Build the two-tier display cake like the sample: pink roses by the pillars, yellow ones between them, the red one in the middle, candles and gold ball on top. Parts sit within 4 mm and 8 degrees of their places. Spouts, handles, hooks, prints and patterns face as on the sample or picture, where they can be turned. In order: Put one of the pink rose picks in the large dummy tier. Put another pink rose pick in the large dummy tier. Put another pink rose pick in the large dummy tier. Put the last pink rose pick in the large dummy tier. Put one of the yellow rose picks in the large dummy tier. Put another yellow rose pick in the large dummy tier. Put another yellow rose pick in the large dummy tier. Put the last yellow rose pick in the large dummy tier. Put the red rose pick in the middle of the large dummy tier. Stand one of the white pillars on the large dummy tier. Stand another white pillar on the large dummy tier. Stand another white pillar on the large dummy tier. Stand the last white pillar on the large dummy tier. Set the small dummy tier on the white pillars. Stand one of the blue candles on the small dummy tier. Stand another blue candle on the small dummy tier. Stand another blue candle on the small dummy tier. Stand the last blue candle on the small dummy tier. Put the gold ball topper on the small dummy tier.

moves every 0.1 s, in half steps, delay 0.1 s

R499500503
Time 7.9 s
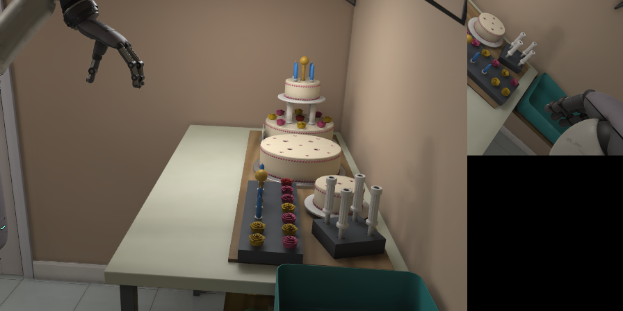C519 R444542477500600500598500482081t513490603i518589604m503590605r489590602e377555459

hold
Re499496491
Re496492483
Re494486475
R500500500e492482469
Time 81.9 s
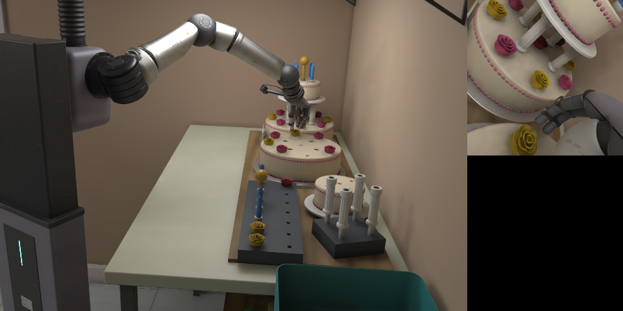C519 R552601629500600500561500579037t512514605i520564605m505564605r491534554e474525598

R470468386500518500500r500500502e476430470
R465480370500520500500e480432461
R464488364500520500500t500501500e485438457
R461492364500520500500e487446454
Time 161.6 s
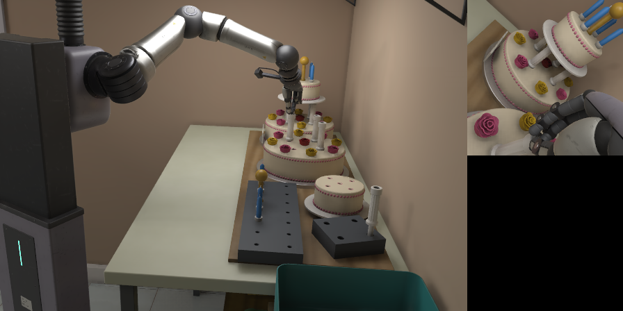C519 R545588617501600500541500591000t513540601i519546604m506545605r492534555e468523601

R501522502t502513494i499493497m499490495
Rt501507497i499496498m499493496r500500498
Rt500502500i499499500m499495498r500500498
Rt500497502i499502501m499498499r500500498
Rr500501498
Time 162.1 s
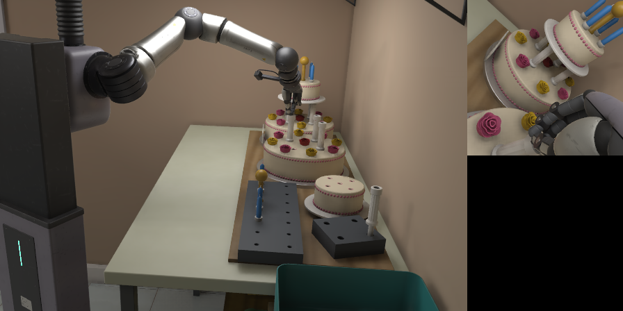C519 R544589617501600500541500591000t513542601i519548605m505545605r492534551e468523602

R500514500
R499508498
R497500499
R497494499
R497488499t500495501i500500499m500499499
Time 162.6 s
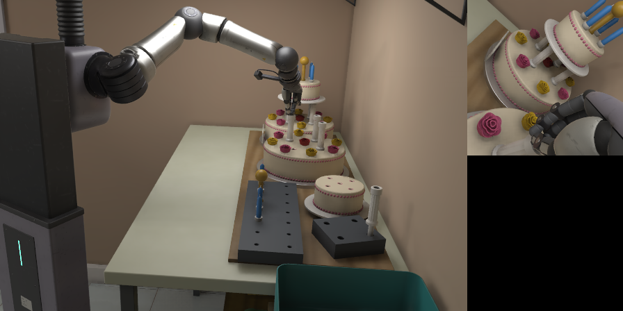C519 R544589617500600500541500591000t513541601i519548605m505545605r492535550e467523602

R497486499t500488502i501505500m501506500r500499502
R500484500t499481503i501511501m501513501r500499504
R504490502t499481502i500512501m500515501r500499505
R509494504i500508500
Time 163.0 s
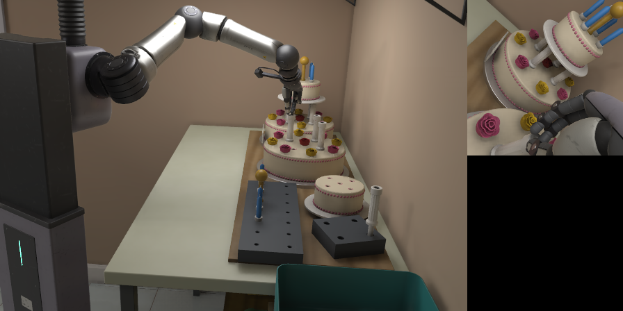C519 R545587617500600500541500591015t513527604i520555605m506554605r492534553e467522601

R512498504m500505500
R509498504
R505498504
R501500502
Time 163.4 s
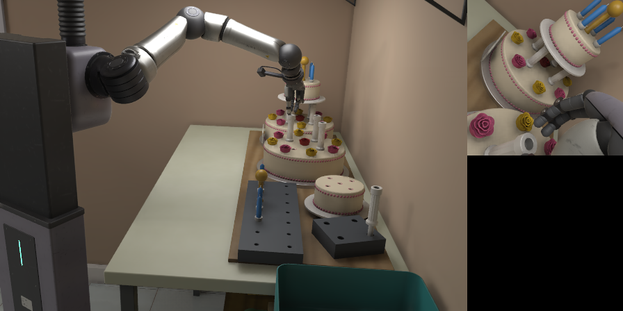C519 R547587617500600499541501591031t512518604i520561605m505561605r492534555e469523601

R498500501
hold
hold
R496482498
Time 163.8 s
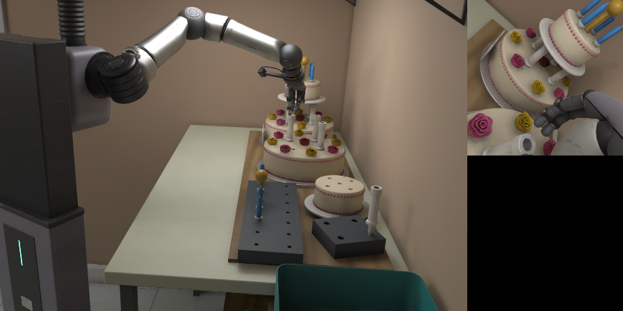C519 R547587618500600500541500591031t512518604i520561605m505561605r492534555e469523601

R499466491500502500500
R506450465500512500500e496482490
R514448432500522500500e499478484
R523458398500532500500e507478477
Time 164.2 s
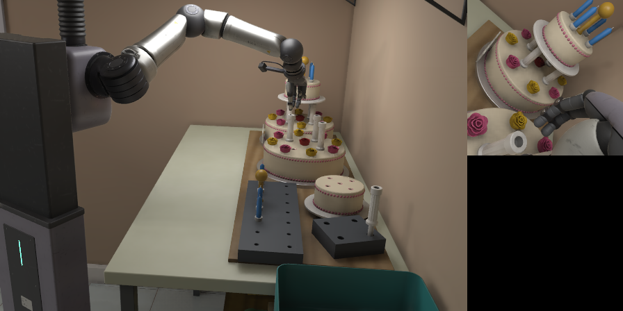C519 R548581613500600499546501589031t512518604i520561605m505561605r492534555e468520599

R528470376502540499500e515478471
R530482365500544500500e523484469
R531490362500546500500e528488466
R532496359500546500500e533492462
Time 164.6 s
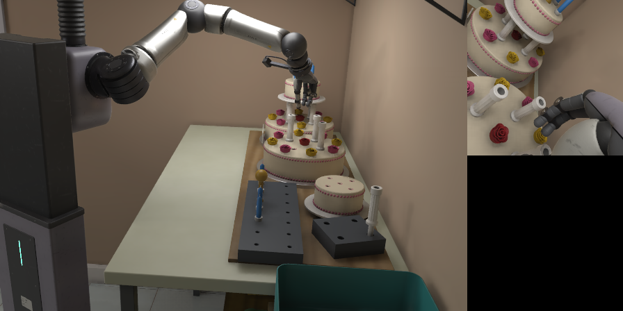C519 R553577593500600500565500576031t512518604i520561605m505561605r492534555e471517594

R532498359500546500500e536496460
R533500358500546500500e540500458
R532502359500544500500e542504454
R532502359499544498500e544508451
